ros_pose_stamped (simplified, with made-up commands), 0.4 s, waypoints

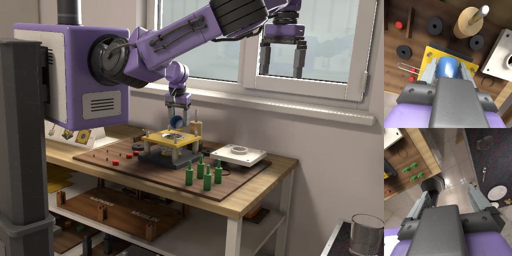R 450 -400 419, 0 0 -100, 0 -100 0, 94. L 588 146 154, 22 11 -97, 38 -92 -2, 54. Base. Camera -449 -992 515, 68 69 -24, 72 -69 4
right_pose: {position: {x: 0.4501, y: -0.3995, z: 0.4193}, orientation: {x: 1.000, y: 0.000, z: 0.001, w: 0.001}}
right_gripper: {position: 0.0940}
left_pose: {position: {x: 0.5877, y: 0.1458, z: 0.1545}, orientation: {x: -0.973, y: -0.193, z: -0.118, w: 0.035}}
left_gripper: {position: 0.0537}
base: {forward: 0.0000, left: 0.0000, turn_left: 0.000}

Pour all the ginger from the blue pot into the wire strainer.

right_pose: {position: {x: 0.4502, y: -0.3999, z: 0.4192}, orientation: {x: 1.000, y: 0.000, z: 0.001, w: 0.001}}
left_pose: {position: {x: 0.5918, y: 0.1447, z: 0.1566}, orientation: {x: -0.981, y: -0.189, z: 0.036, w: -0.007}}
left_gripper: {position: 0.0439}
